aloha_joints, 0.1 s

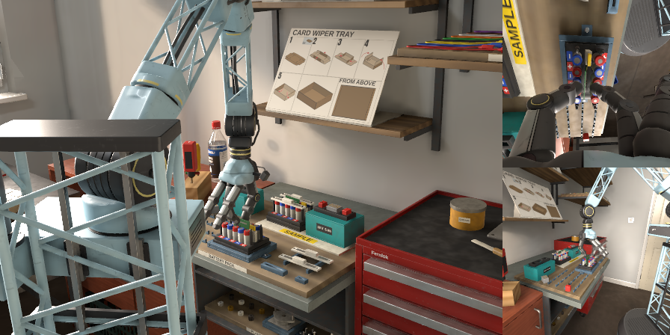R joints 25 42 16 115 -20 30 -140, 620 -107 979, -6 3 -100, -82 56 7, 12, tips 0 -19 176, 30 124 158, 0 17 178, -30 124 157. Torso joints 667. Base. Camera -934 -416 1633, 94 16 -31, 16 -99 -4
[0.428, 0.735, 0.283, 2.002, -0.346, 0.521, -2.441, 0.08, 0.000, -0.019, 0.176, 0.030, 0.124, 0.158, 0.000, 0.017, 0.178, -0.030, 0.124, 0.157, 0.667, 0.000, 0.000, 0.000]

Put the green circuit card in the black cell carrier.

[0.426, 0.734, 0.283, 2.005, -0.346, 0.520, -2.439, 0.08, 0.000, -0.019, 0.176, 0.030, 0.124, 0.158, 0.000, 0.017, 0.178, -0.030, 0.124, 0.157, 0.667, 0.000, 0.000, 0.000]
